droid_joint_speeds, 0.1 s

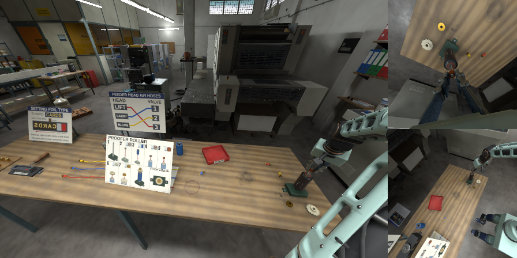R joints 53 29 16 96 -13 36 10, 491 -392 215, 27 -22 -94, 65 76 1, 17. Torso joints 435. Base. Camera 8 145 730, 82 9 -56, 11 -99 0

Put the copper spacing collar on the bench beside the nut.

[-0.02, -0.37, 0.05, 0.15, 0.11, 0.20, 0.02, 1.00, 0.000, 0.000, 0.000, 0.00]
